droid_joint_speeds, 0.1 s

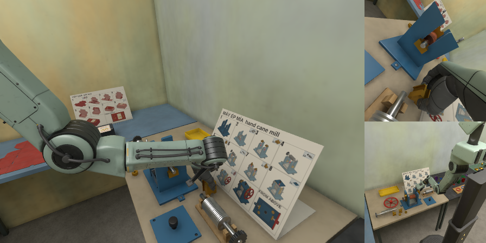R joints 20 19 61 41 -77 -117, 617 -54 47, 31 -4 -95, 13 99 0, 31, tips 20 30 149, 30 80 150, 8 80 150, -14 51 67. Torso joints 821. Base. Camera 261 -510 553, 47 79 -38, 83 -54 -10

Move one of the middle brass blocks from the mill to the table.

[0.00, -0.01, 0.02, 0.00, 0.00, 0.00, 0.86, 0.000, 0.000, 0.000, 0.000, 0.000, 0.000, 0.000, 0.000, 0.000, 0.000, 0.000, 0.000, 0.000, 0.000, 0.000, 0.00]
